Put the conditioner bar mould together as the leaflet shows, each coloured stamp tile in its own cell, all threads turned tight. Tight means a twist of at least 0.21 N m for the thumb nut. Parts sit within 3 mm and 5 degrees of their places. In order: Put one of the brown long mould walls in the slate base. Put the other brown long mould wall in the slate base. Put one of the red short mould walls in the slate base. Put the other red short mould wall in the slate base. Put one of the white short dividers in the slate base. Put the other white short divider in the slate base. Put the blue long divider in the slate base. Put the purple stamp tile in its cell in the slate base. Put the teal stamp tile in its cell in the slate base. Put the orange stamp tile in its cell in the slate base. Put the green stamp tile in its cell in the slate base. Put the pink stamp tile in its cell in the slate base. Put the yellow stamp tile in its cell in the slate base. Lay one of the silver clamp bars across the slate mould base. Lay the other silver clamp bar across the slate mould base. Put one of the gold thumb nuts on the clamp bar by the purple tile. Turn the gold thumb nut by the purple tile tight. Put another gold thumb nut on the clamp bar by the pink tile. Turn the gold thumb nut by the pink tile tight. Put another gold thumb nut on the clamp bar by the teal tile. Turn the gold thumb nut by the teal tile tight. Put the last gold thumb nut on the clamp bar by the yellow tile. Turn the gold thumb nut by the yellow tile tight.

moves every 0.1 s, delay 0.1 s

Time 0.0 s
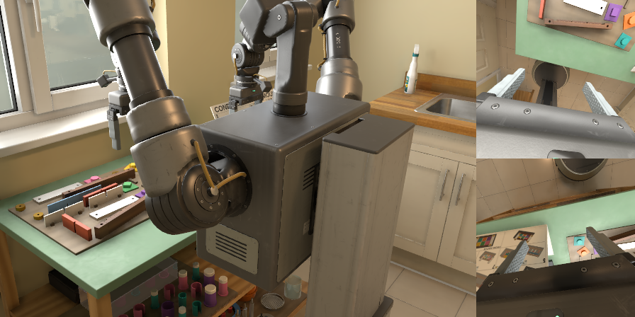C523 R508612575500600500439500421110e567517574 L439601509500600500561500579110e446506445

hold
R500498500 L500498500
R500493500e500493500 L500493500e500493500
R500486500e500486500 L500486500e500486500
R500480499e500481500 L500481499e500481500
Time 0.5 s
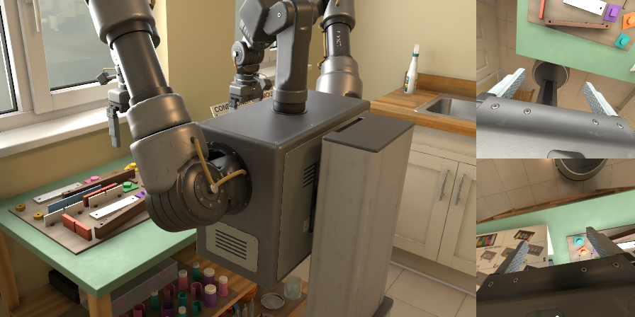C523 R508610575500600500439500421110e567516574 L439598509500600500561500579110e446504445

R500476499e501478498 L500476499e501478499
R500474500e501477498 L500474499e501478498
R500477500e501479499 L500477500e501479499
R500480500e500480500 L500480500e500480500
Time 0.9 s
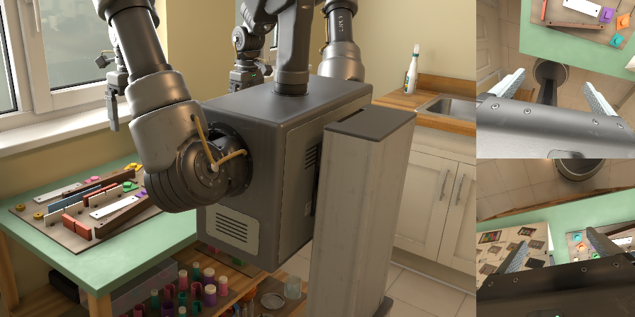C523 R508599575500600500438500421110e567506573 L439588509500600500561500579110e447495444

R500481500e500480500 L500481500e500480500
R500480500e500480500 L500480500e500480500
R500482499e499481501 L500481500e500480501
R500481499e500480500 L500480499e500480500
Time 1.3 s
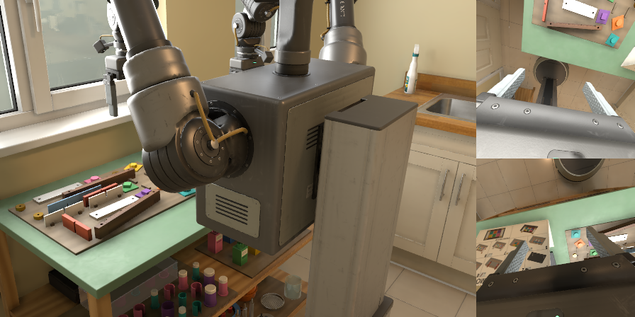C523 R508591575500600500439500421110e567498573 L439579509500600500561500579110e447486444

R500480500e500480500 L500481499e499480500
R500479500e500480500 L500480500e500480500
R500480500e500480500 L500480500e500480500
R500481500e500480500 L500480500e500480500
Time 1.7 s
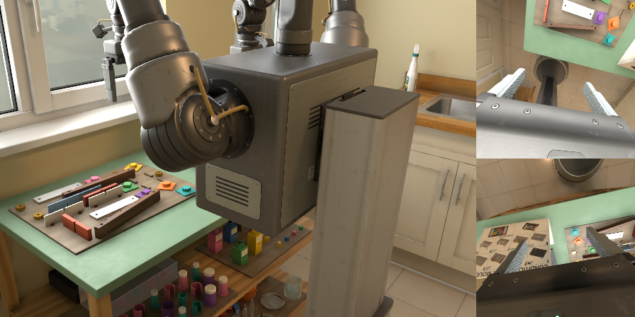C523 R508582575500600500439500421110e567489573 L439571509500600500561500579110e447478444

R500484500e499482502 L500484500e498482502
R500490499e498487503 L500490500e498486503
hold
hold
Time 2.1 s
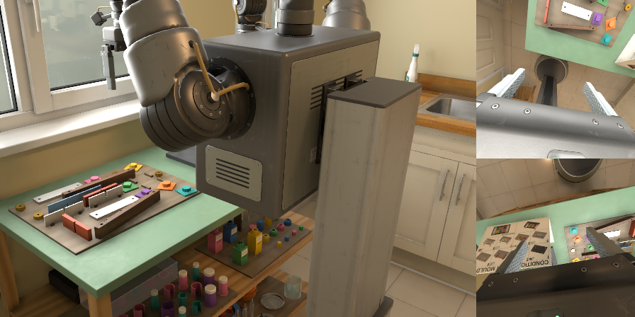C523 R508576574500600500439500421110e567481574 L439565509500600500561500579110e446470445

hold
hold
hold
B500500499
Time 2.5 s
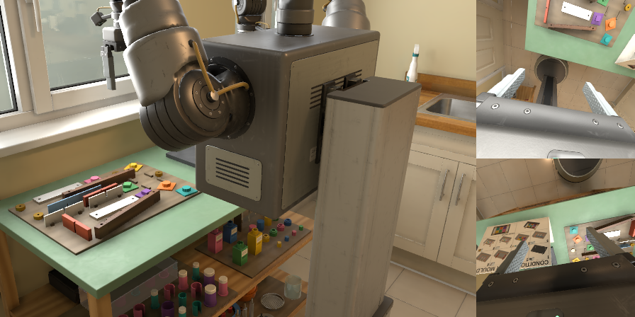C523 R508577575500600500439500421110e567481574 L439565509500600500561500579110e446470445

R500499500 B500500494
B500500486
B500500477
R502500501 B500500468
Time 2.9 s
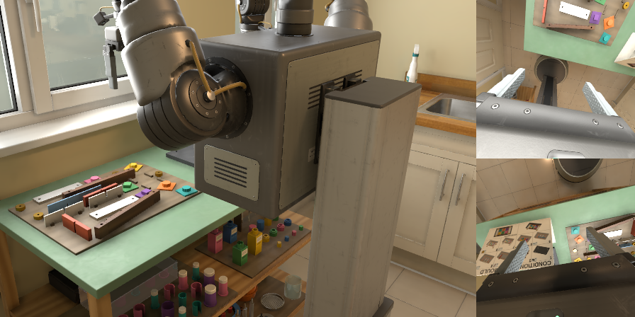C523 R511576575500600500436500423110e569481573 L440565511500600500564500577110e446470446

B500500461
L502500501 B500500453
B500500447
R501500499 B500500439
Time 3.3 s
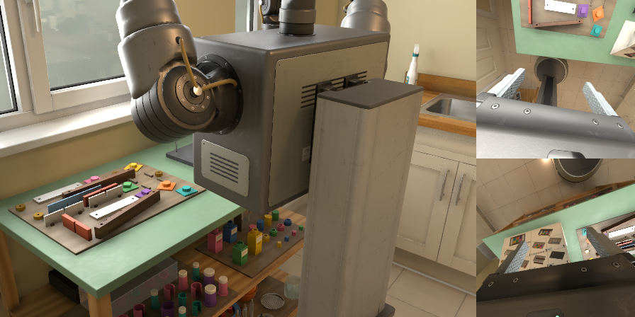C523 R528576577500600500427500432110e584481568 L450565523500600500573500568110e447470457

B500500434
B500500430
R501499500 B500500426
L501499499 B500500423
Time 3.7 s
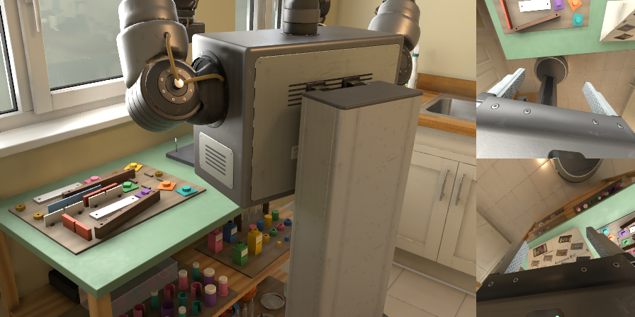C523 R556576575500600500414500448110e608481556 L468565539500600500585500552110e451470474

B500500421
B500500420
B500500420
B500500419
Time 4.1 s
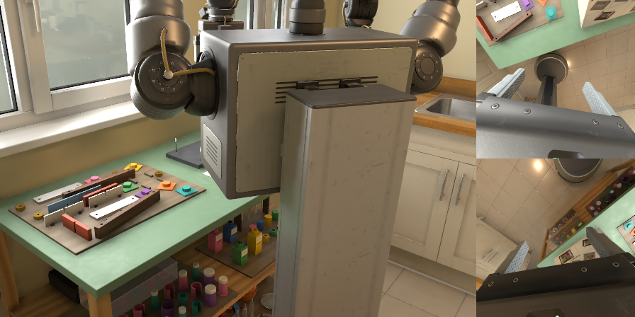C523 R587576566500600500404500470110e632481535 L492565552500600500595500530110e460470493

B500500421
B500500425
B500500428
B500500432
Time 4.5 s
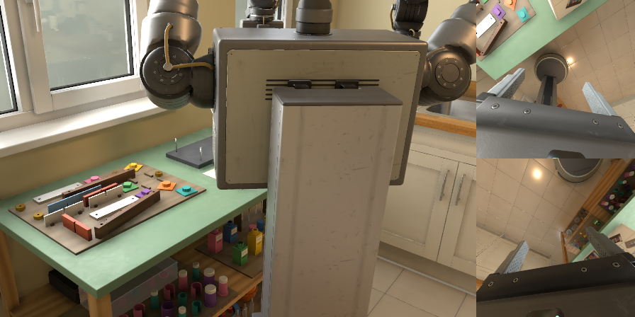C523 R614576550500600500400500494110e650481509 L519565559500600500600500506110e474470509

B500500437
B500500444
B500500451
B500500459
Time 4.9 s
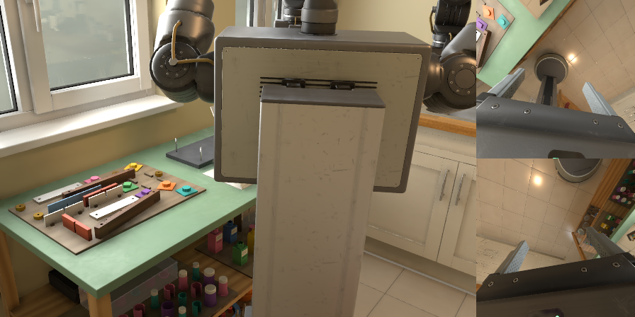C523 R632576534500600500401500512110e660481485 L540565559500600500599500488110e487470520

B500500465
R498500501 L498500501 B500500473
B500500483
L498500501 B500500492
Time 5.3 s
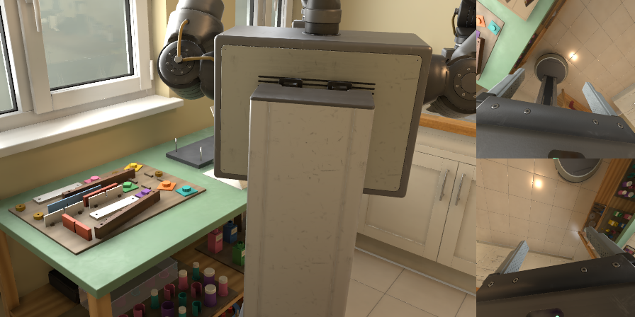C523 R640576524500600500402500522110e664481471 L551565558500600500598500478110e496470524

R499499501 B505500498
B517500500
B531500501
B543500501
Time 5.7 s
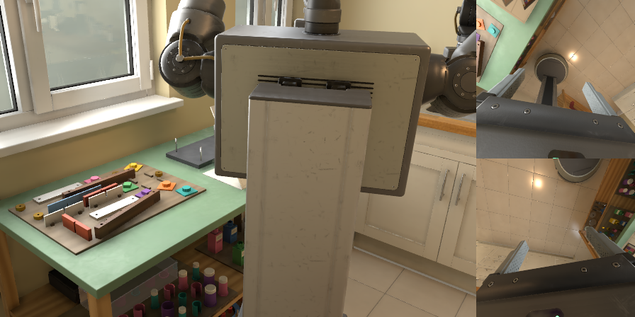C523 R641575526500600501403500523110e665481472 L552564561500600501597500477110e497470528

B552500501
B554500501
B551500501
B541500500
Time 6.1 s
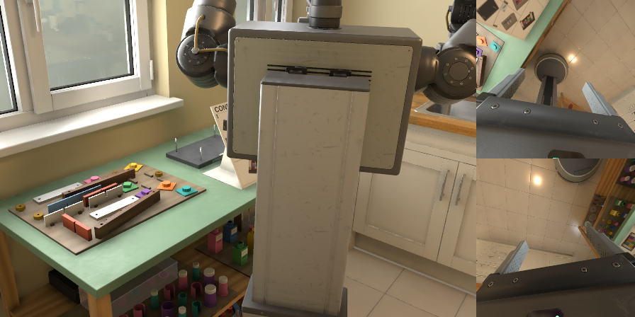C523 R647577551500600500403500523110e670481493 L558565586500600500597500477110e502470549

B528500500
B513500501
R498498494 B502500503
B499500507
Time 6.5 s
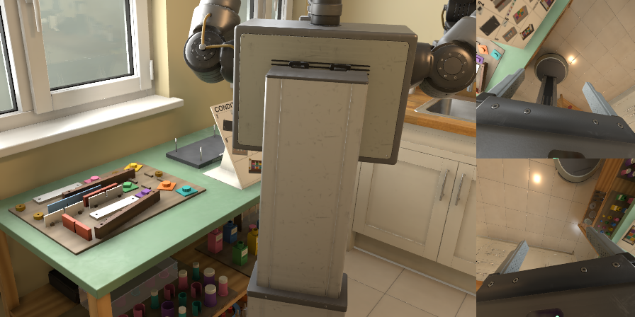C523 R649577561500600499403500522110e673481506 L560565596500600499597500478110e505470561

L499499497 B499500514
B500500521
B500500526
R499501504 L499501503 B500500532
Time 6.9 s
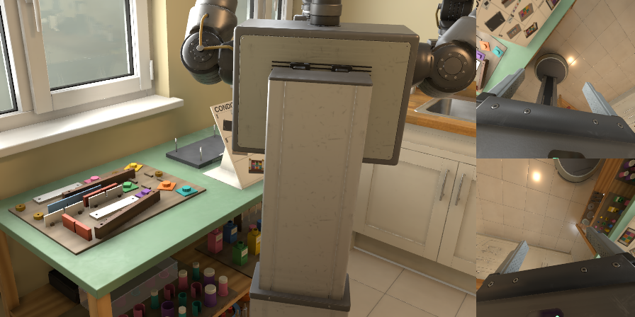C523 R645576564500600500402500518110e671481511 L554565595500600500598500482110e502470559

B500500538
B500500542
L498499498 B500500547
B500500553
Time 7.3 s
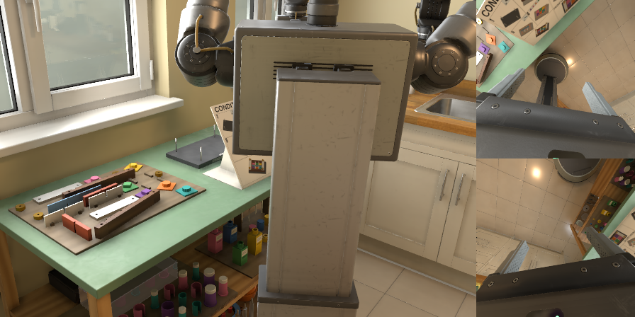C523 R634576577500600500400500506110e667481525 L541565596500600500600500494110e493470555

R499500501 B500500557
B500500562
B500500565
B500500568
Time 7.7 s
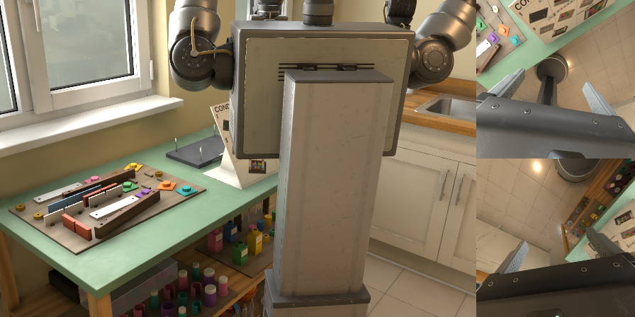C523 R615577592500600500401500488110e658481547 L520565594500600500599500512110e481470545

R499499499 B500500573
B500500576
L499500500 B500500578
B500500580
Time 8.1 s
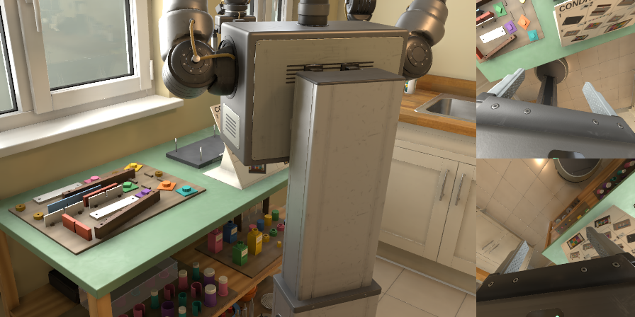C523 R589576605500600500406500466110e641481570 L495565586500600500594500534110e469470530

B500500581
B500500583
B500500585
B500500584
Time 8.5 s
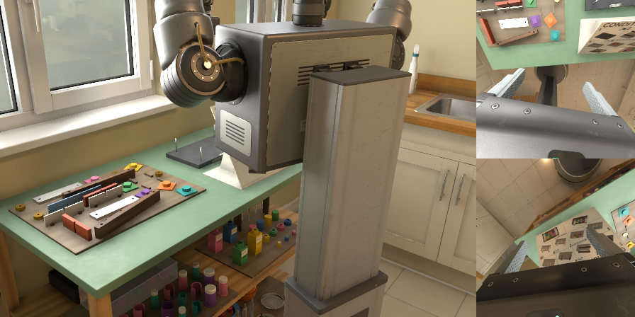C523 R556576613500600500418500443110e615481592 L470565571500600500582500557110e459470510

B500500584
B500500584
B500500583
B500500582
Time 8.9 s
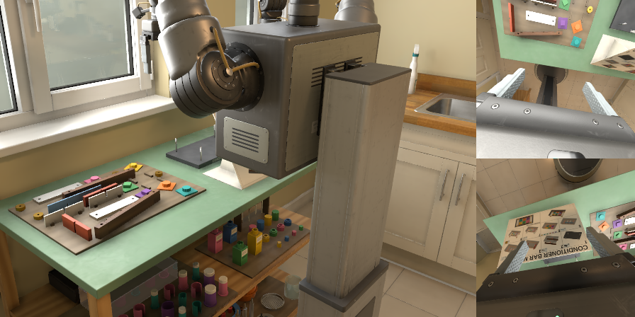C523 R522576612500600500435500424110e585481607 L450565549500600500565500576110e455470488

B500500579
B500500577
B500500576
B500500572
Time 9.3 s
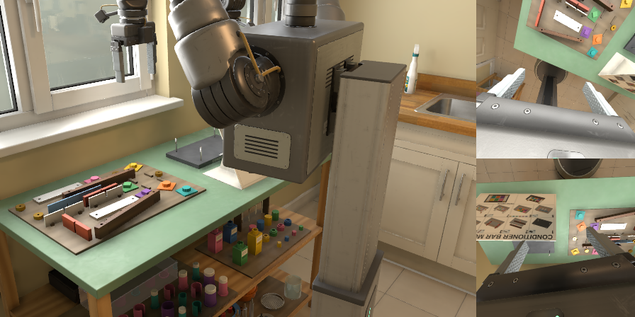C523 R491576603500600500455500411110e552481614 L436565525500600500545500590110e456470466

B500500568
B500500564
B500500562
B500500557
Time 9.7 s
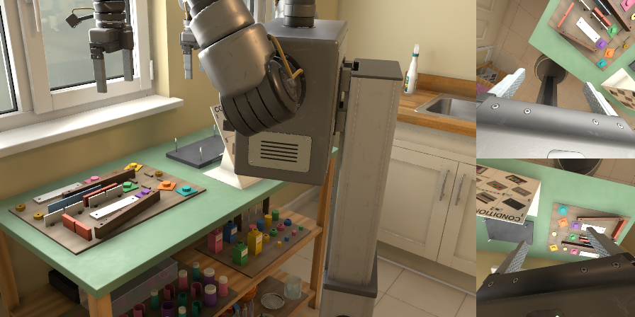C523 R467576590500600500475500403110e524481613 L430565502500600500525500597110e461470448

B500500552
B500500548
R501500501 B500500542
B500500536
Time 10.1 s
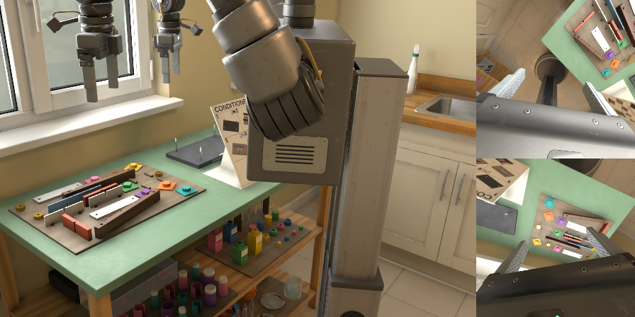C523 R451576576500600500490500400110e503481608 L428565484500600500510500600110e468470435

B500500531
B500500526
L500500501 B500500520
B500500514
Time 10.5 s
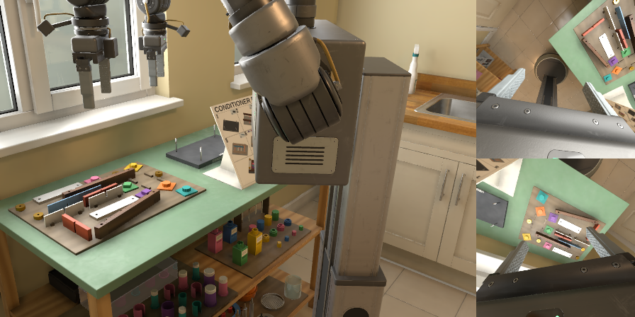C523 R443576568500600500499500400110e491481604 L428565473500600500500500600110e473470428

R501500501 L501500501 B500500508
hold
hold
hold
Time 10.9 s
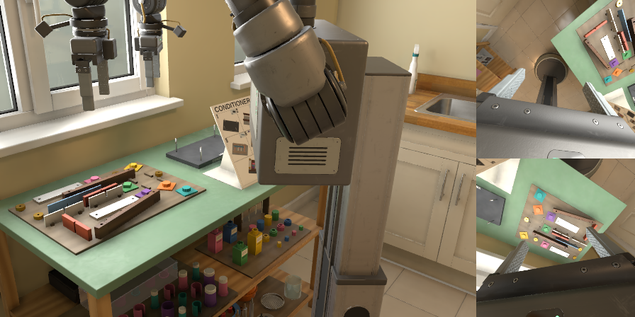C523 R441576566500600500501500400110e488481602 L429565471500600500498500600110e474470426

R500500501
R500499503500501500500
R500498506499502501500
R501497511499503502500
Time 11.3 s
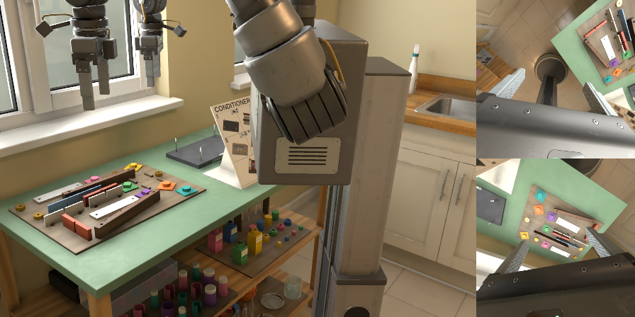C523 R441576567500600500500500400110e488481603 L429565471500600500499500600110e474470426

R502497516499504503500e515502510
R503498519498504503500e519502512
R504498522497505503500e522505515
R504498524497506504500e524508517 L500500499
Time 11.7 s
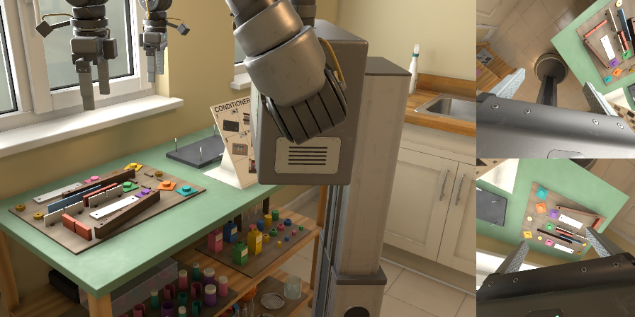C523 R442575575496600497494496400110e494482608 L429565472500600500499500600110e474470426

R506500525497507504500e526511519
R508502527496507504500e528515521
R509505527495507504500e530519523
R510509526494507504500e530523523
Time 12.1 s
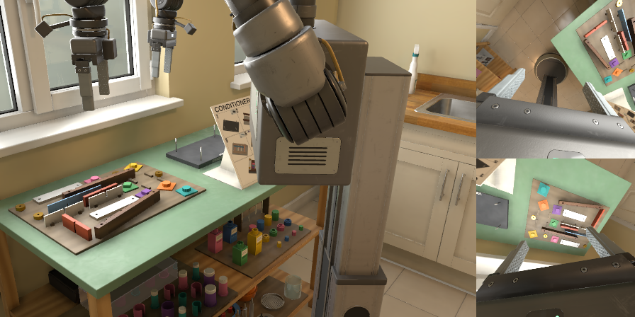C523 R444575586489599491485489402110e506488617 L429565471500600500499500600110e474470426

R511513524493506504500e530528524
R511517519492505504500e528532524
R510521514491504504500e525537523
R508525509491503503500e520541521
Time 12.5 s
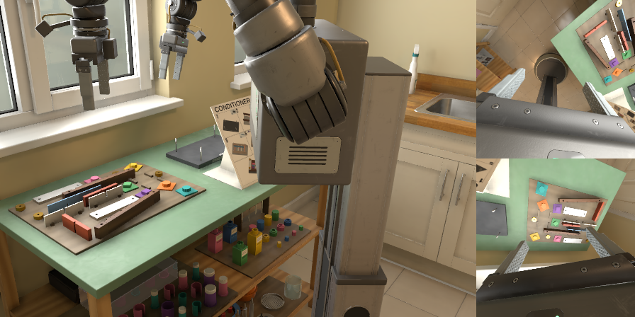C523 R449582596482596480477476406110e519500628 L429565471500600500499500600110e474470426

R506529502491501502500e514546520
R503532494490499502500e508549518
R500533487490496502500e502551516
R497533479490494502500e493551512
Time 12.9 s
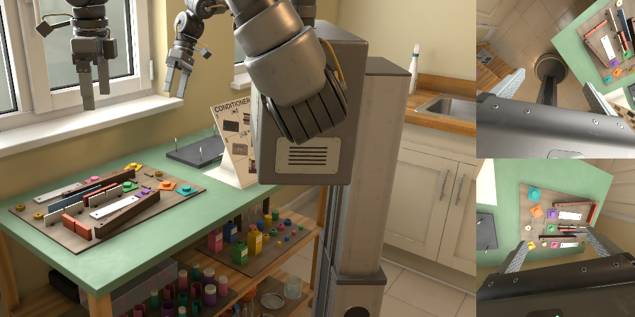C523 R451595596479591465478461411110e525521637 L429565471500600500499500600110e474470426

R493532472490492502500e486549509
R490530466491490502500e479548507
R489527461493487503500
R488524457495485503500e466539499
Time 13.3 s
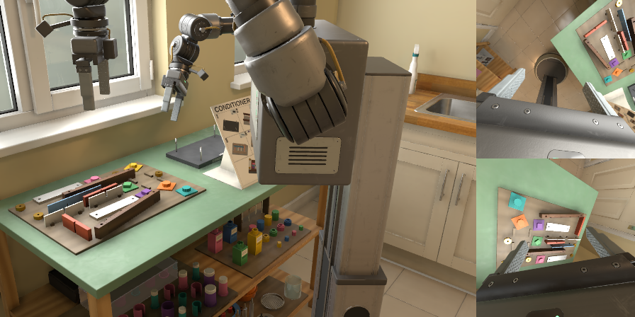C523 R448609583482584449492447415110e519543641 L429565472500600500499500600110e474470426

R488521455496484502500e459533495
R487516453498482503500e454525491
R489513455500481504500e452518488
R491511457502480504500e450509485
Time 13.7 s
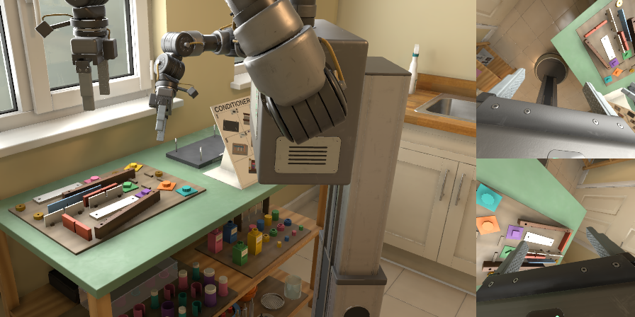C523 R443618563493581442516443419110e502557638 L429565472500600500499500600110e474470426

R492508462504480504500e451500483
R493506467506480505500e453494481
R494505473508481505500e455489479
R494503479509482505500e458483478
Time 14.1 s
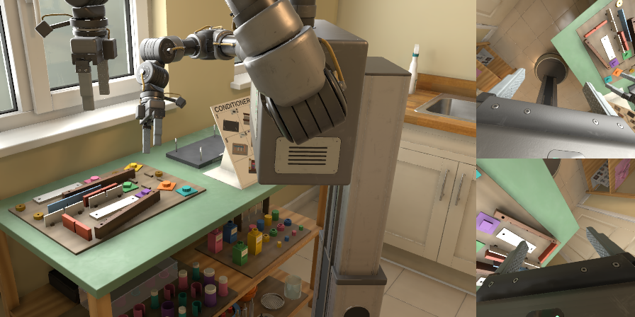C523 R440622547505585447544451425110e480559630 L429565471500600500499500600110e474470426

R494502485510482505500e461478477
R493501491511483505500e466475476
R492499496512485506500e471473475
R492498500512486506500e475471478
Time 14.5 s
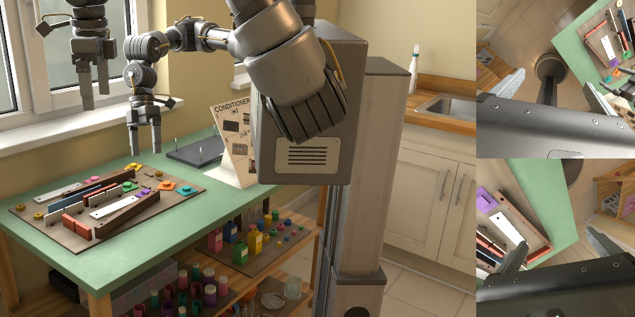C523 R437622541509593463567467433110e463550620 L429565471500600500499500600110e474470426

R492497503512487505500e478471477
R491495506512489505500e482473479
R491494509512490504500e485473480
R492494510511492504500e489474482
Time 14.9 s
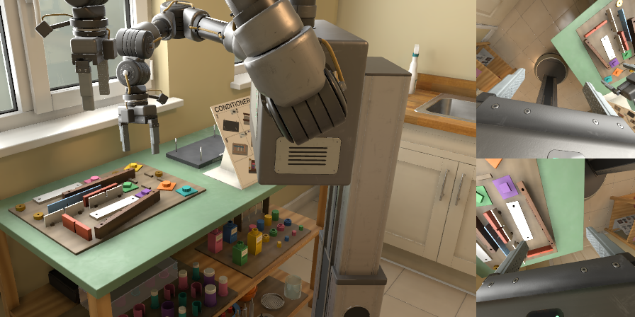C523 R433621543506598482581484443110e454537610 L429565471500600500499500600110e474470426

R492494509509493504500e492477484
R493494509508494503500e494481487
R494494508507496503500e495484488
R495496506505497502500e497489491
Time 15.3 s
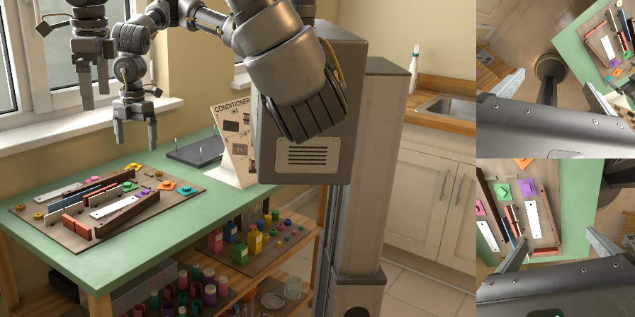C523 R430618547502600496587496450110e450527603 L429565471500600500499500600110e474469426

R497497504503498501500e498493493
hold
R500499501501500500500
hold
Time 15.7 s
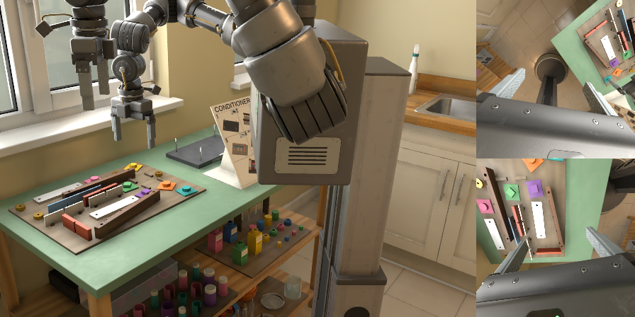C523 R428617548500600500588500452110e450524600 L429565471500600500499500600110e474470426

R500500500
hold
R500502499500500500460
R499506498500500500460
R497512496500500500460
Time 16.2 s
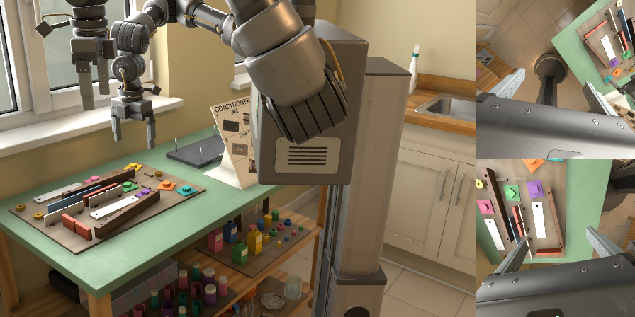C523 R428618548500600500588500452109e449524600 L429565471500600500499500600110e474470426

R495522494500500501460
R494532492500500501460
R492543489500500500460
R492550489e484533485
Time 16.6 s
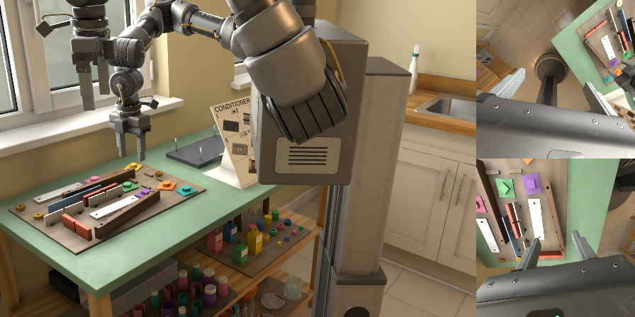C523 R426629545500600500588500452051e445531597 L429565471500600500499500600110e474470426

R493554490e486536485
R494550491e489536486
R496542494e493530490 Le500500500
R498531497e497523494
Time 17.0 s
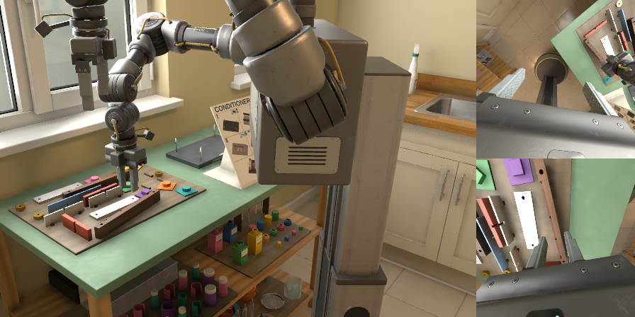C523 R423652541501600500588500452033e439546589 L428565471500600500499500600110e474470426

R499520499e499515497
R500511500e500508499
R501505500e500503500
Re500501500
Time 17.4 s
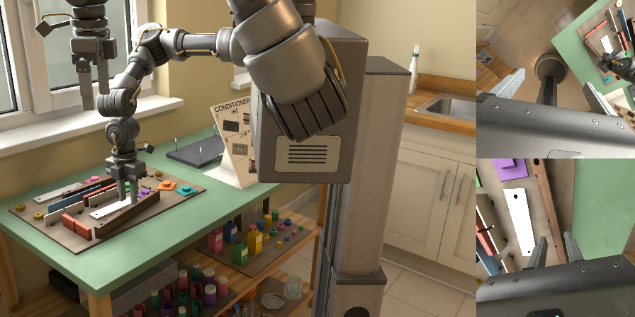C523 R423660541500600500588500452033e438554587 L429565471500600500499500600110e474469426

hold
hold
R500505501
R500509501
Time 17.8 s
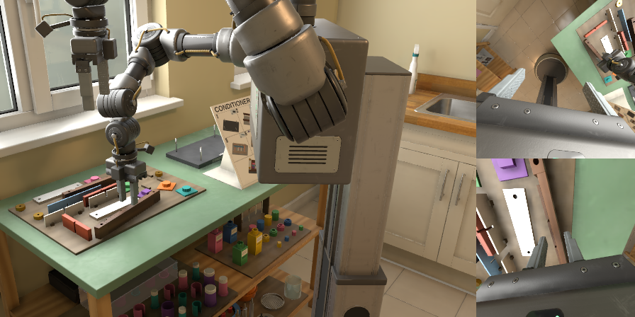C523 R423660540500600500588500452033e438554587 L429565471500600500499500600110e474469426

R500513501
R500515500
R500514500
R501512500
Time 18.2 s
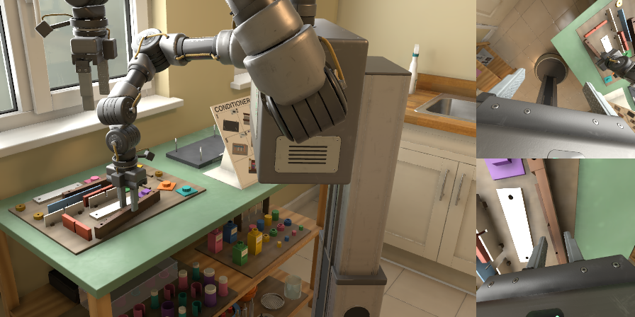C523 R423666541500600500588500452033e438558586 L429565471500600500499500600110e474469426

R500508500
R500505500
hold
hold
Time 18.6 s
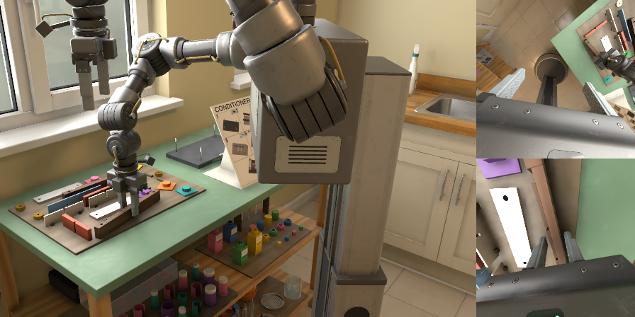C523 R423669541500600500588500452033e438561586 L429565471500600500499500600110e474469426

R500500500500499501467
hold
R501500500499500500500
hold
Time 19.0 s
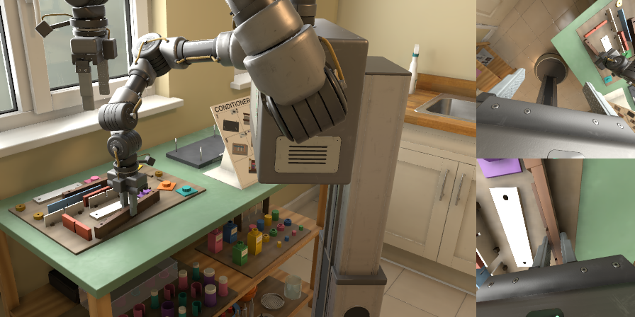C523 R423669541499600500588501453017e438561586 L429565471500600500499500600110e474469426

hold
hold
R500495499
R500487499
R500476500e499480503
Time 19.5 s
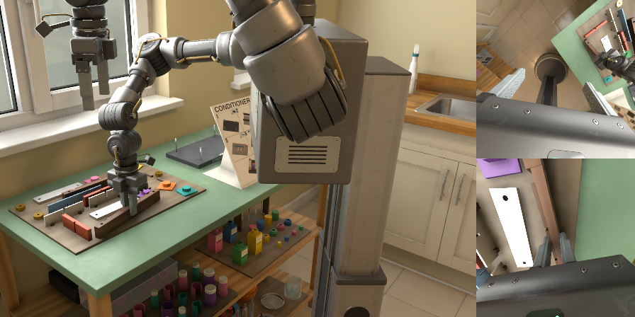C523 R423669541500600499588500453017e439561586 L429565471500600500499500600110e474469426

R501469502
R504470510
R508474520501501499500
R514482536500502499500
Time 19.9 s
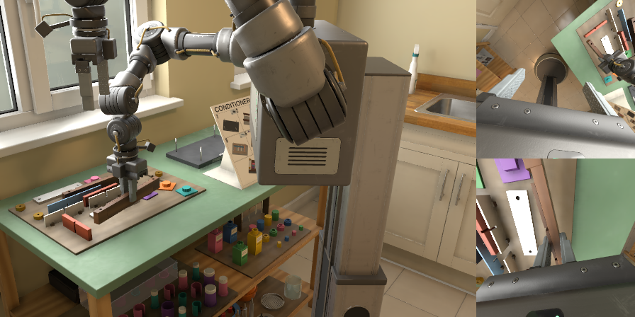C523 R424657543499600499588500453017e440552590 L429565471500600500499500600110e474470426

R520488549500502500500
R524491557500502500500e542499552
R525493560500503500500
R525494563500503500500
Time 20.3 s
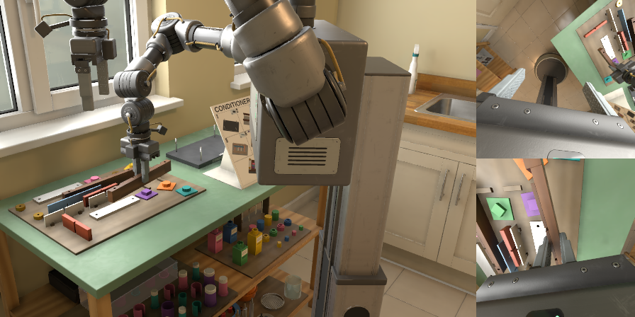C523 R431651562499600500587500450017e452548609 L428565471500600500499500600110e474470426

R525494562500502500500
R525494560501502500500
R525494560501503500500
R525494561500503500500
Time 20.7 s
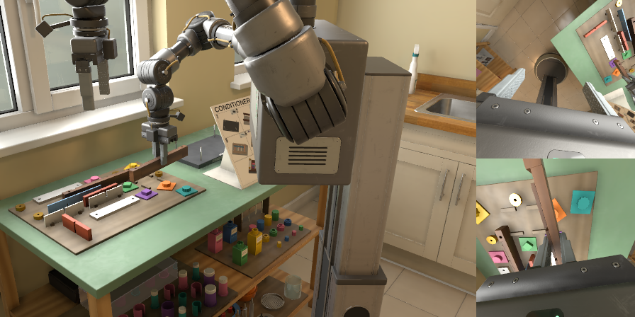C523 R441648590499600499585500447017e477548629 L429565471500600500499500600110e474470426

R527494562500503499500
R528494561501503500500
R529494559501503500500
R531494559
